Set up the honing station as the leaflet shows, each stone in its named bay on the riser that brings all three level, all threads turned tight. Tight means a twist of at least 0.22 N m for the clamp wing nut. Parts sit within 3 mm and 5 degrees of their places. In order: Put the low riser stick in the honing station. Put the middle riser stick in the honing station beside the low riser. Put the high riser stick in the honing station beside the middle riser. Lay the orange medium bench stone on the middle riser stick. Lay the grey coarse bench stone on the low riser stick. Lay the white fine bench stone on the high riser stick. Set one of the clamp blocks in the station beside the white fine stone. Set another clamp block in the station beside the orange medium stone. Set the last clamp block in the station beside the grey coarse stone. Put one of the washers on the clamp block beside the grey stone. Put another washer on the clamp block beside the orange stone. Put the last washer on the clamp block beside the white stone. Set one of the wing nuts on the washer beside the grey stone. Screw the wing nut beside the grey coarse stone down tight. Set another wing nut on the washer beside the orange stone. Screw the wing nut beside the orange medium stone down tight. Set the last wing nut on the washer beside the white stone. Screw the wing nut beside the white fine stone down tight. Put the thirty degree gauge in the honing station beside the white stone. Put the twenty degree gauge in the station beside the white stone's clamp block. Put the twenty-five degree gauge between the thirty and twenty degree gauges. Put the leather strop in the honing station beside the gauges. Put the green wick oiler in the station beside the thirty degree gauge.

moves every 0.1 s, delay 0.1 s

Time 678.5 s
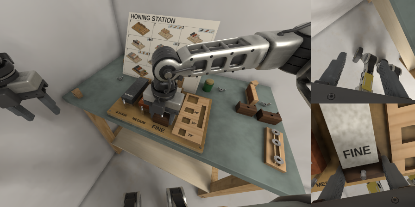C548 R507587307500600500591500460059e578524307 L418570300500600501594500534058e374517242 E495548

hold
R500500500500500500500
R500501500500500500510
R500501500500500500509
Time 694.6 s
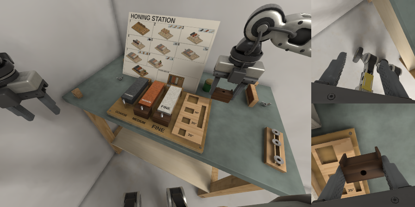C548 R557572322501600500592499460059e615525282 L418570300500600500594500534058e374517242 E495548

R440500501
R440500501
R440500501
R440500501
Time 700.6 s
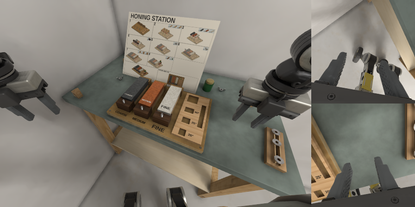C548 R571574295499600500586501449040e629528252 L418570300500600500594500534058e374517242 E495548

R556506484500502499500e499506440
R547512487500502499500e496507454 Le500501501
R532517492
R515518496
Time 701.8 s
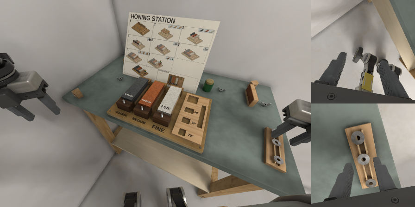C548 R599585287500600500584500446036e629530221 L418570300500600500594500534058e374518242 E495548

R500516500
R500509500
R500503500
hold
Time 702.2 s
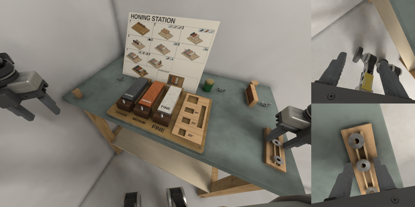C548 R599590286500600500584500445036e629530221 L418570300500600500594500534058e374518242 E495548

hold
R500500500500500500464
hold
hold
hold
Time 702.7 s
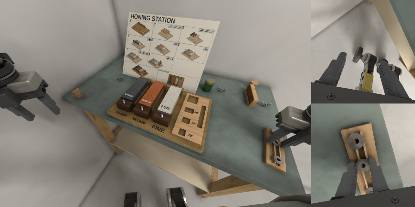C548 R599591286500600500584500445023e629530221 L418570300500600500594500534058e374518242 E495548

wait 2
R500488500
R498475500
R491467502
R481467506500499500500e503503521
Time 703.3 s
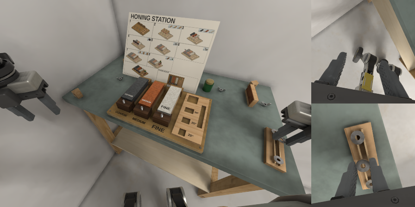C548 R599583287500600500584500445023e629530221 L418570300500600501594500534058e374518242 E495548

R465477511e505501537
R452488514499498500500
R445496516499498500500
R442500517500498501500
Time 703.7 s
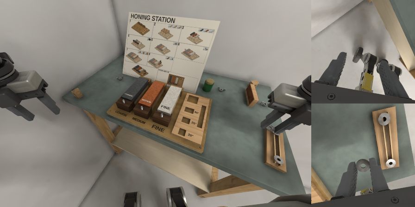C548 R582574292501600499585499447023e631529236 L418570300500600501594500534058e374517242 E495548

R442500516501498501500
R442500516500498501500
R442500517500498501500e467491567
R442500517500498500500e462489562
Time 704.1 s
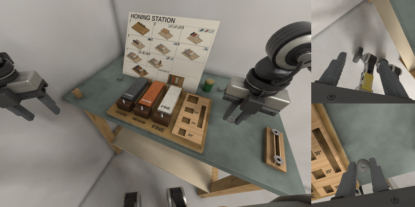C548 R556574299500600499586500450023e624526267 L418570300500600501594500534058e374517242 E495548

R443500517501498500500
R442500517501498501500
R442500517500498501500
R442500517500498501500
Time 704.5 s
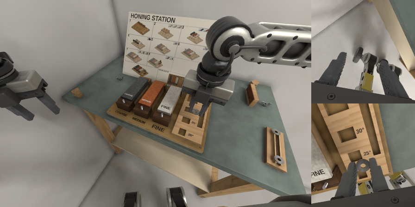C548 R531574306500600500588499452023e604523293 L418570300500600501594500534058e374517242 E495548

R442501517501498501500
R443501517501498500500
R443500517500498500500e444496518
R443500518500497501500
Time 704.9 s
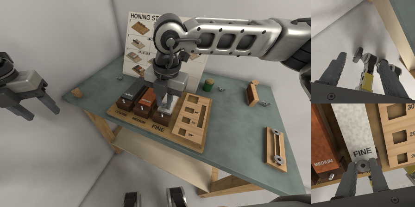C548 R505574313501600499589499455023e580522307 L418570300500600501594500534058e374517242 E495548

R443500518
R445501517501498501500
R452503515
R462505513501498500500
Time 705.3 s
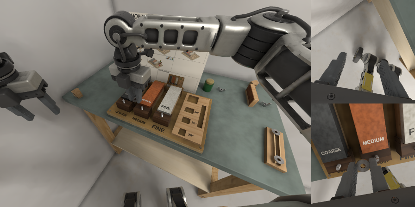C548 R480574320500600499591499458023e554522310 L418570300500600500594500534058e374517242 E495548

R475507510
R486507506
R495505503
hold
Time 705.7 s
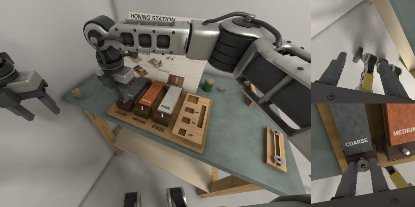C548 R470577323500600500591499459023e541523309 L418570300500600500594500534058e374517242 E495548

hold
hold
R500501501500500501500
R500503501
R500505501
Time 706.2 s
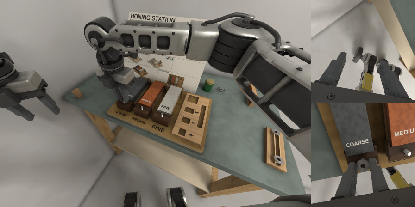C548 R470578323500600500591500459023e541524309 L418570300500600501594500534058e374517242 E495548

R500507500
R500508500
R500508500
R500505500
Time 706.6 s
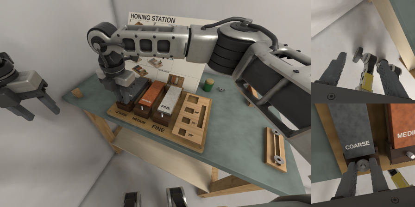C548 R470580324500600500591500459023e541525309 L418570300500600500594500534058e374517242 E495548

R500502500
hold
hold
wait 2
R500500500500500500510
